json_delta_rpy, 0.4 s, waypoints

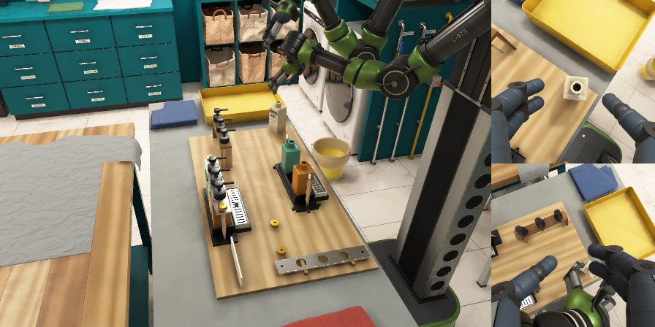R 515 -303 406, 43 -25 -87, -35 -93 9, 36, tips 0 -27 146, 12 25 146, -12 25 146. L 448 -338 222, 24 -44 -87, -87 -49 0, 68, tips 0 43 146, 12 -41 147, -12 -42 147. Base. Camera 856 943 835, -16 -79 -59, -98 21 -1

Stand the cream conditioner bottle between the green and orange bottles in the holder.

{"right": {"position": {"x": 0.3, "y": -0.7, "z": -0.2}, "grip": 0.29, "thumb": {"thumb_x": 0.0, "thumb_y": -0.6, "thumb_z": -0.1}, "index": {"index_x": 0.0, "index_y": 0.3, "index_z": 0.1}, "middle": {"middle_x": 0.0, "middle_y": 0.3, "middle_z": 0.1}}, "left": {"position": {"x": -1.5, "y": -13.6, "z": -82.7}, "rotation": {"roll": 0.1, "pitch": -0.2, "yaw": -0.8}, "grip": 0.53, "thumb": {"thumb_x": 0.0, "thumb_y": 0.2, "thumb_z": 0.0}, "index": {"index_x": 0.0, "index_y": -0.3, "index_z": 0.0}, "middle": {"middle_x": 0.0, "middle_y": 0.2, "middle_z": 0.2}}, "base": {"forward": 0.0, "left": 0.2, "turn_left": 0.0}}
